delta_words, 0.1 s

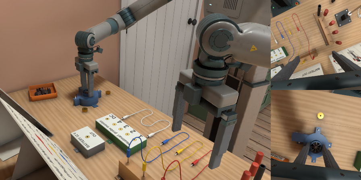R -205 544 1006, 0 100 0, 67 0 -74, 46. L 158 360 435, 0 100 0, 45 0 -89, 128. Base. Camera 1396, 2 46 89, 100 -5 0

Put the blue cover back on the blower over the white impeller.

R down 1 open 17 L right 0 B500500500
